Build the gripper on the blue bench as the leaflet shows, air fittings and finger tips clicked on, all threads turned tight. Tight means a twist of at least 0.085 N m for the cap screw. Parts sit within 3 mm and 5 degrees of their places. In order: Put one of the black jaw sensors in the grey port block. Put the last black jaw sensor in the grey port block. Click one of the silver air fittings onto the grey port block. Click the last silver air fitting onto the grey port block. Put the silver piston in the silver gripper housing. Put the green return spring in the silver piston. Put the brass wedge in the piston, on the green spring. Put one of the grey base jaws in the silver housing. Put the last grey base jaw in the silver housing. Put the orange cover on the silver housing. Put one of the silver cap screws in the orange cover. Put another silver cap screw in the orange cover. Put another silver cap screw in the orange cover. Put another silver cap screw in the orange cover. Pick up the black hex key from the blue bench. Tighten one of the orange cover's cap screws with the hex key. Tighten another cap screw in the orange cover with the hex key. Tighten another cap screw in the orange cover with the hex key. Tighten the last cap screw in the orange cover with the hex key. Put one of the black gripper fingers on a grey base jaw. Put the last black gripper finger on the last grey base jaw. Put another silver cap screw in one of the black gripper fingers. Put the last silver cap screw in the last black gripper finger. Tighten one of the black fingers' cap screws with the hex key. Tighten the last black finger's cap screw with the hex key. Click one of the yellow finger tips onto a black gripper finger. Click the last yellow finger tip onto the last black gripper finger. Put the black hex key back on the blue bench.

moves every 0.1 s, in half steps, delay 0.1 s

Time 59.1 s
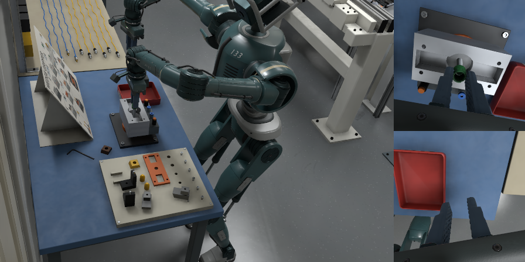C541 R460753660498600499439500580024e502704723 L473765585500600500466500594019e519695527

hold
L500518500
L500536500
L500542500
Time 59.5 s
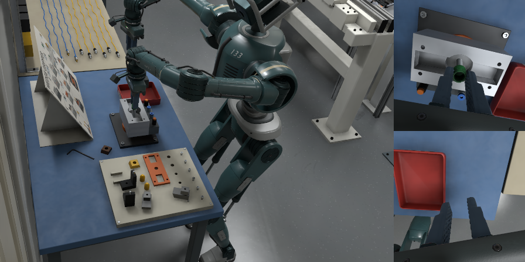C541 R460753660498600499439500580024e502704723 L473766585500600500466500594019e519696527

L502538499
L502526499
L500514500
L500506500
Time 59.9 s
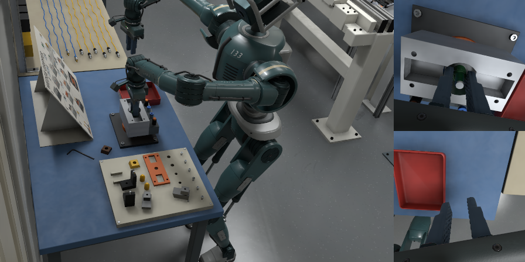C541 R460753660499600499439500580024e502704723 L473774585500600500466500594019e518700528

hold
L500500500
hold
L500500500500500500510
L500500500500500500505
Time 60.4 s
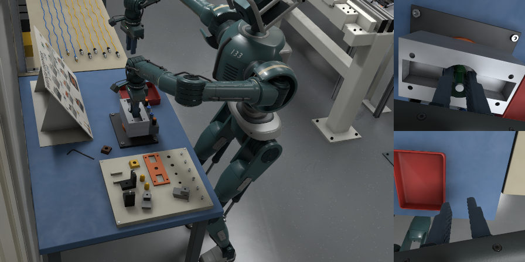C541 R460753660499600499439500580024e502704723 L473775585500600500466500594019e518700528

hold
hold
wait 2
L500480500e503482501
L501460497
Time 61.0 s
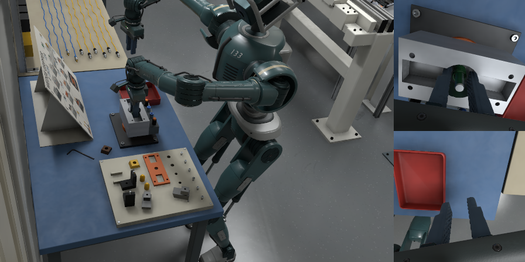C541 R460753660499600499439500580024e502704723 L473775585500600500466500594024e518701528

L503448480
L506450454500500500517
L507468418
L513492385500498500500e546492420
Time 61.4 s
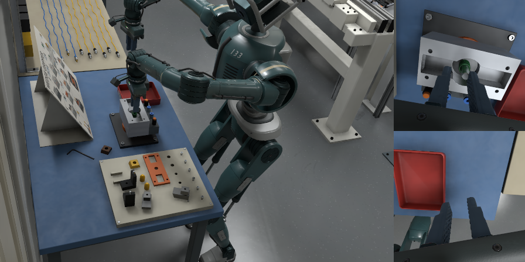C541 R460753660499600499439500580024e502704723 L474765580500600500466500594029e521694523

L515510371e554500416
L515520371499498498500e556510421
L515532373e556516430
L515542380
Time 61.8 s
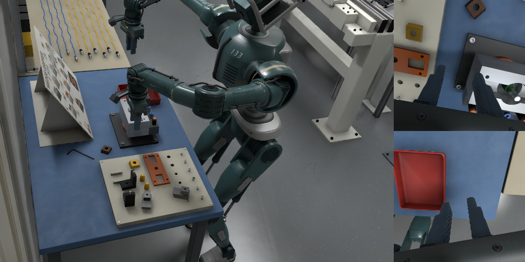C541 R460753660498600499439500580024e502704723 L477766554500600500465500594041e532695505

L511560407500498500500
L508572437
L504562469
L499542489
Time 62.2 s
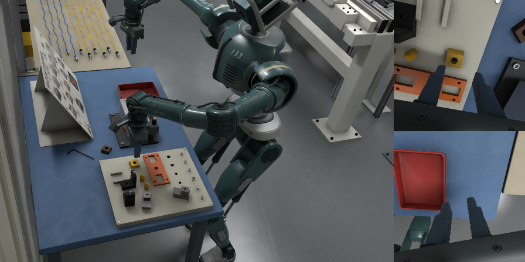C541 R460753660499600499439500580024e502704723 L479778533500600501464499593041e541702495

L500520500
L501506502
hold
hold
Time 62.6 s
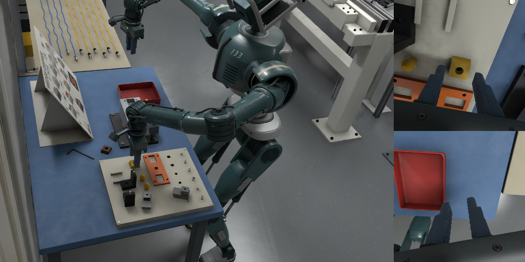C541 R460753660498600499439500580024e502704723 L479784532500600500464500593041e541705495

L500508500
L500514500
L500516500
L500512500e494496505
L500510500e494496505
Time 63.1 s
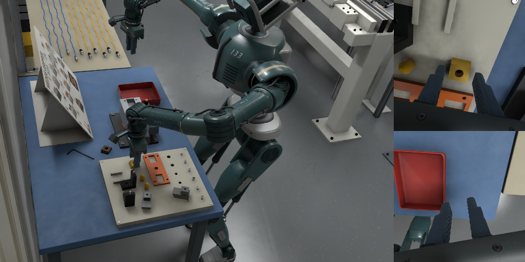C541 R460753660499600499439500580024e502704723 L479786532500600500464500593041e540706495

L500506500500500500460e498504501
hold
hold
hold
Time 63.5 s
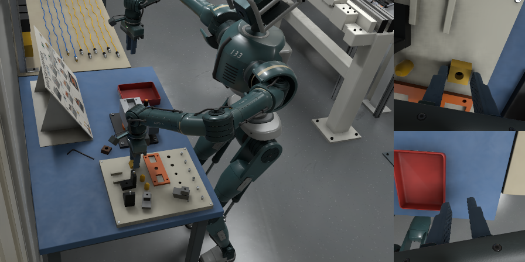C541 R460753660498600499439500580024e502704723 L479788532500600500464500593030e540706496

hold
hold
L500480500
L500456504500502500500
L498430521500518500500
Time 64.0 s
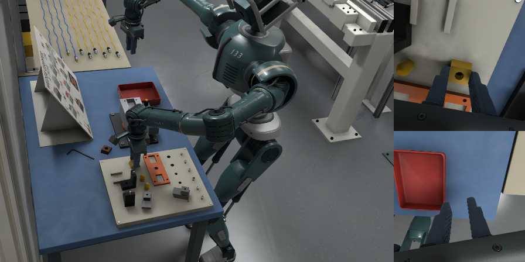C541 R460753660499600499439500580024e502704723 L479787532500600500464500593029e540705496

L493414544500538500500
L490418577500566500500e472460533
L488436603500588500500e456466550
L485450616500598500500
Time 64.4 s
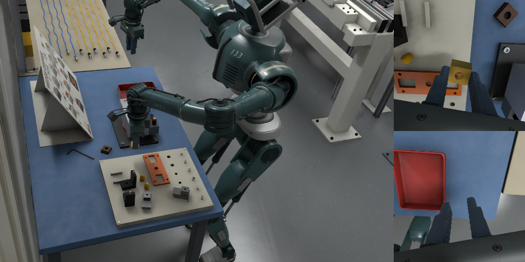C541 R460753660498600499439500580024e502704723 L478770541500600500493500600029e538698499

L485458620500602500500
L484466623500604500500
L485474620500602500500e449496580
L488488603500588500500e461498572
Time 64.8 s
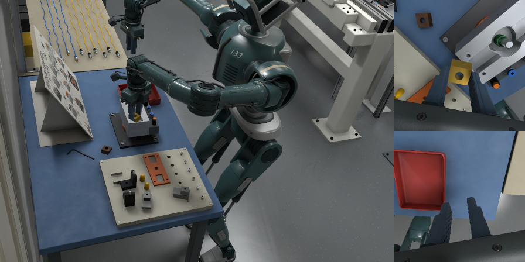C541 R460753660499600499439500580024e502704723 L475760568500600500564500577029e526695513

L492504576501566502500e473508552
L495520543503538501500e483518529
L497526515501514502500e492516511
L499518503500504500500e498510501
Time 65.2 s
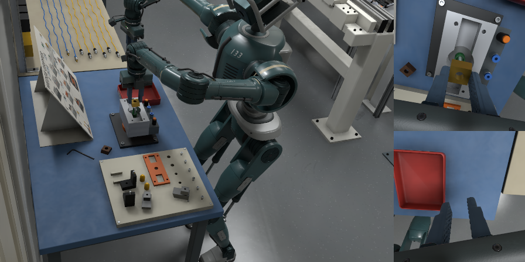C541 R460753660499600499439500580024e502704723 L473761585500600501594500535029e519697526

L500506500e500502500
hold
hold
L502502499
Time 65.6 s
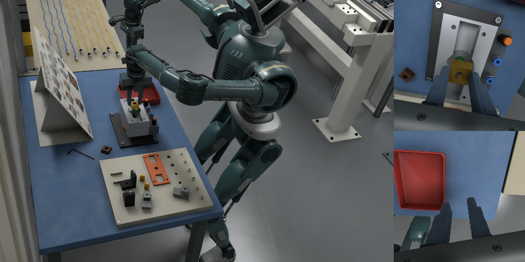C541 R460753660499600499439500580024e502704723 L473763585500600501594500534029e519698526

L502506499
L500508500
L500508500
L500508500
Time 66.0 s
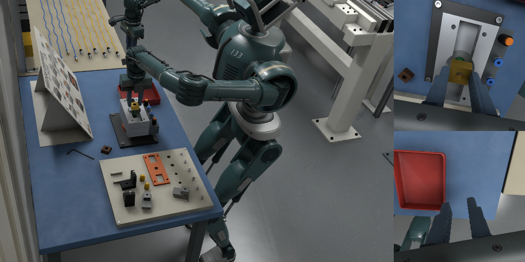C541 R460753660499600499439500580024e502704723 L473764585500600501594500534029e519698526

L500506500
L500504500
hold
hold
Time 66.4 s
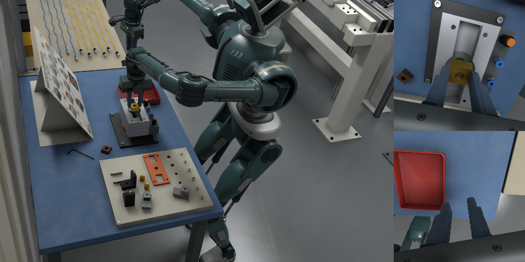C541 R460753660499600499439500580024e502704723 L473766585500600501594500534029e519699526

hold
L500512500
L500522500
L500520500
L500510500
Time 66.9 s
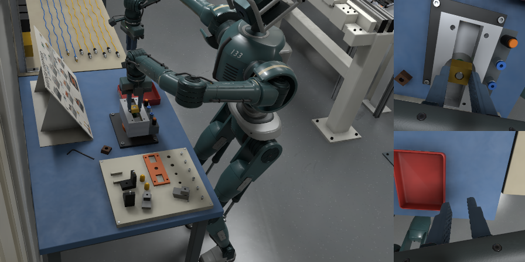C541 R460753660499600499439500580024e502704723 L473768585500600501594500534029e518701526

L500504500
L500502500
hold
hold
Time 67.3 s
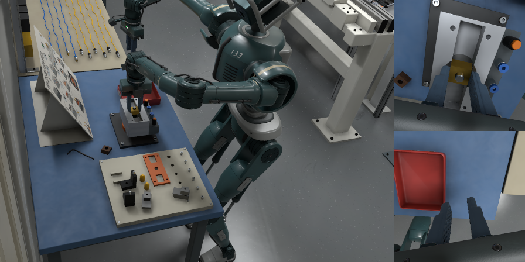C541 R460753660499600499439500580024e502704723 L473770585500600501594500534029e518702526

L500500500500500500510
L500500500500500500504
hold
hold
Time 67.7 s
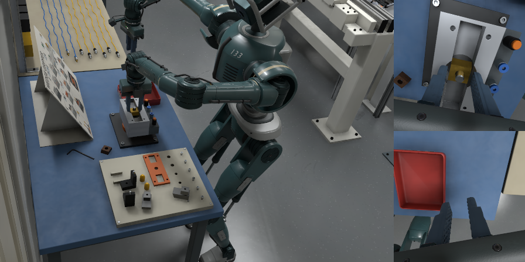C541 R460753660499600499439500580024e502704723 L473770585500600501594500534035e518702526

hold
hold
L501480497500498500500
L503462487500494500500
L510462454500482500500e521474462
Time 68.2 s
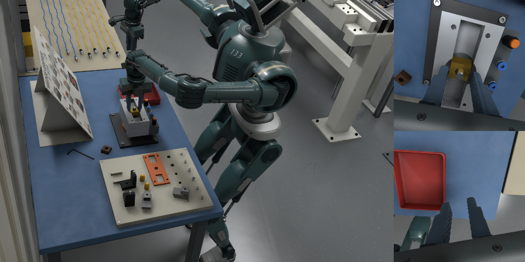C541 R460753660499600499439500580024e502704723 L473767585500600501594500535033e518701526

L518474417500470500503e538476433
L524488389500458500500e553486414
L526500376500452500500e561494413
L528508371500450500500e569498415
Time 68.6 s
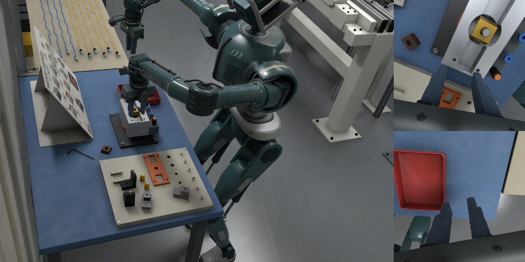C541 R460753660499600499439500580024e502704723 L477762565499600501582500558036e526696513

L528510371499450498500e572504422
L528512371499450498500e574510430
L528516371499450498500e574510439
L530518370499450498500e573508449
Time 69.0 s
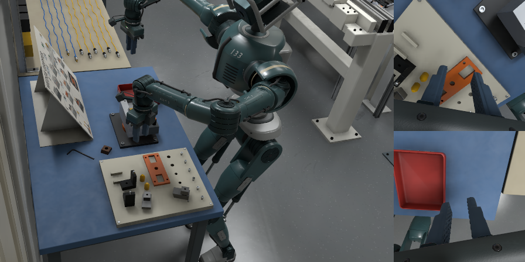C541 R460753660499600499439500580024e502704723 L483765536499600500554500584036e542697495

L528518371500450500500e572510456
L527520374500450500500
L527524374500452500500
L525534386499458498500
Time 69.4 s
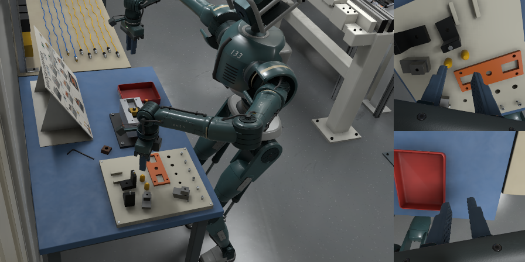C541 R460753660499600499439500580024e502704723 L490769508499600501518499598036e559700485

L521540406499464498500
L512540444498478501500e512514494
L505536479498492501500e502504499
L500520496e498500501
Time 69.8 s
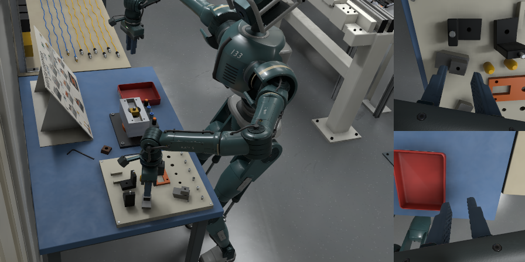C541 R460753660498600499439500580024e502704723 L493778491500600501496499600036e566704481

Le500504500
hold
hold
L500508500
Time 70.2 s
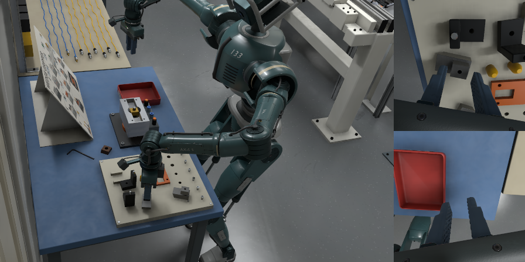C541 R460753660499600499439500580024e502704723 L493779491500600500496500600036e566705481

L500516500
L500522500
L500522500
L500516500
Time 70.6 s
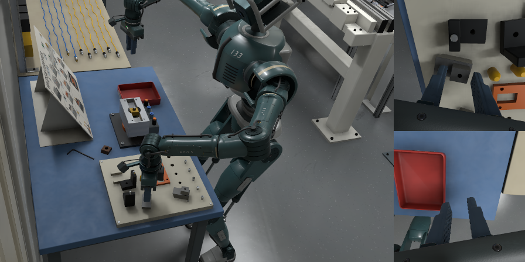C541 R460753660499600499439500580024e502704723 L493783491500600500496500600036e565706482

L500510500500500500464
hold
hold
hold
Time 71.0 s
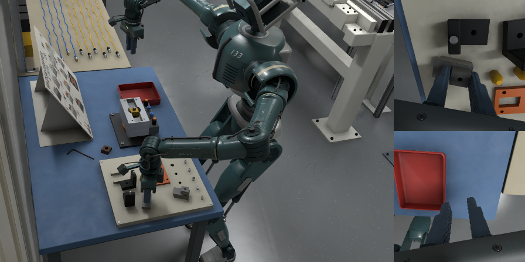C541 R460753660499600499439500580024e502704723 L493785491500600500496500600026e565707482

hold
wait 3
L498476501
L498448505
L492420529500496500500e499468503
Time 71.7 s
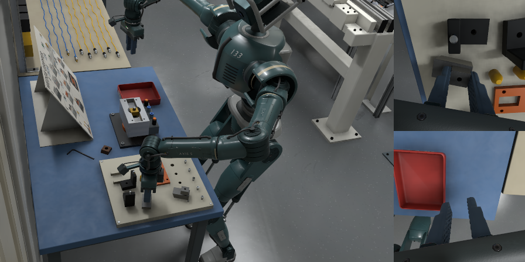C541 R460753660499600499439500580024e502704723 L493783491500600500496500600026e565707482

L487408558500494500500e487456509
L478420592500494500500
L474446615499492498500
L471464627499490498500
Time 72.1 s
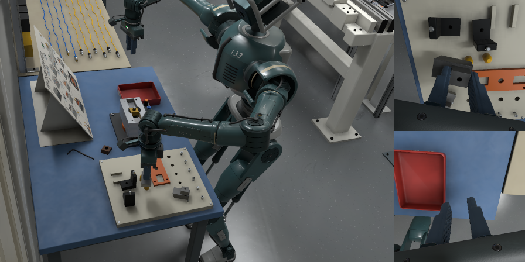C541 R460753660498600499439500580024e502704723 L490766503500600500492500600026e562699483

L469472633501488502500e430472543
L469476633501488502500
L468480631500490500500
L468484634500490500500
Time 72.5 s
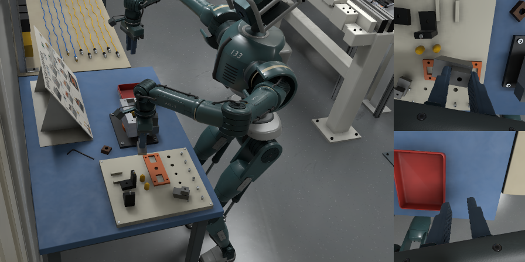C541 R460753660499600499439500580024e502704723 L484759532500600500484500599026e547694492

L469486633501490502500e428484573
L469488633501490502500e430484583
L468490631501488502500e433490593
L469494633500488500500e439494601
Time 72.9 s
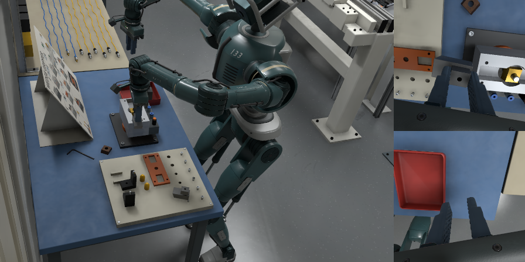C541 R460753660498600499439500580024e502704723 L477756561500600500476500597026e530691509

L469498633501490502500e445502607
L474508619501492502500e456510599
L478518597501492502500e468516586
L486526559e481516555
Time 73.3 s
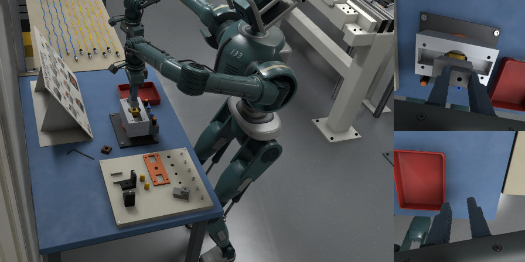C541 R460753660499600499439500580024e502704723 L471757589500600499468501595026e518691532

L493532522
L498520501
hold
hold
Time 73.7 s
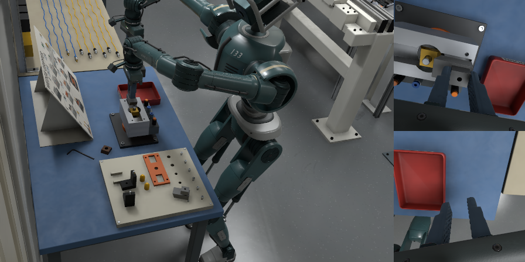C541 R460753660499600499439500580024e502704723 L469763598499600500466500594026e515695539

hold
L502500499497500511500
L502502499492500520500
L502504499494500514500
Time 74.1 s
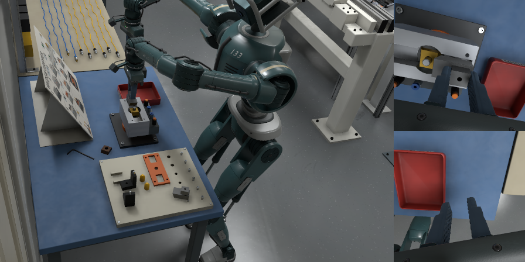C541 R459753660499600499439500580024e502704723 L469763597494600498466500594026e516694539

L503504501
L503502501
L505500502499500498500
L503502501503500489500
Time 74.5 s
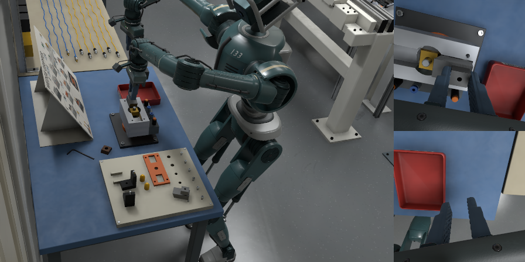C541 R459753660499600499439500580024e502704723 L470764597490599496466500594026e516693538

L498506501508500480500
L500506500505500484500
hold
hold
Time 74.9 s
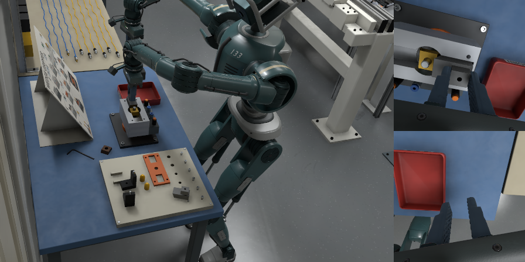C541 R459753660499600499439500580024e502704723 L469765597500600500466500594026e515696539

L501510502
L498522501
L498522501
L498512501
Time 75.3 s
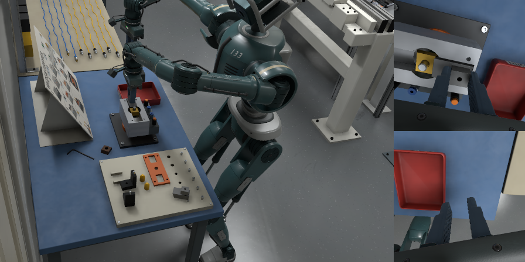C541 R460753660499600499439500580024e502704723 L469769597500600500466501594026e515698540

hold
hold
hold
L500504500500500500510
L500504500500500500504
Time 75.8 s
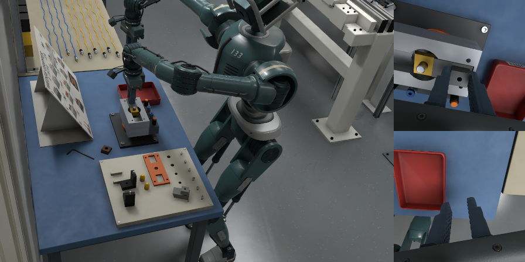C541 R460753660498600499439500580024e502704723 L469769598500600500466500594026e515699540

hold
hold
hold
hold
L500482500
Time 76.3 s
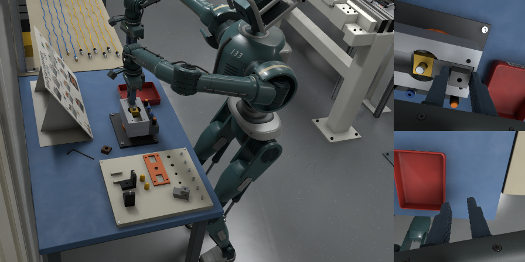C541 R460753660499600499439500580024e502704723 L469770598500600500466500594030e514699540

L501464497
L505452488500496500500e511466486
L516452474500490500500
L533468442500482500500
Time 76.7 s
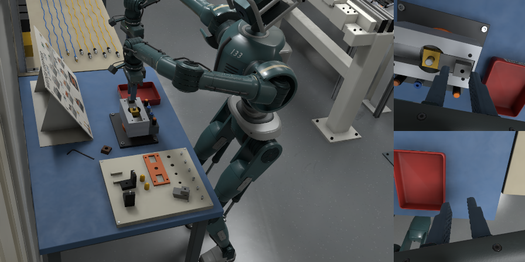C541 R460753660499600499439500580024e502704723 L470762596500600500464500593030e515695538

L551486411500472500507
L560500393500466500500e553476394
L562506389500464500500e562480398
L564512388501462497500e570490401
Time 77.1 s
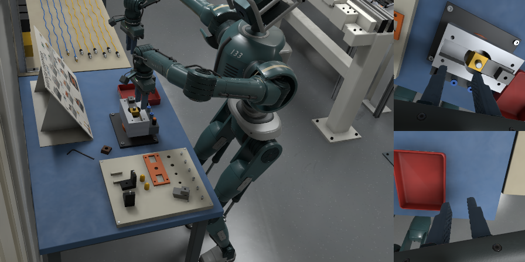C541 R460753660499600499439500580024e502704723 L481759576499600500445500583037e524689520

L566514387501462497500
L565516386499464498500
L566518387499464498500
L566518387499464498500e598510427
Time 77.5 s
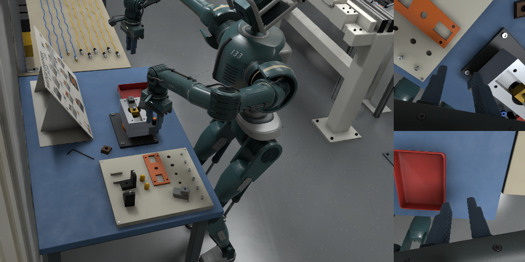C541 R460753660499600499439500580024e502704723 L495762552500600500424500565037e541688499

L564518388499464498500e604512435
L564520388499462498500e608520444
L564522388500464500500
L564526388500464500500
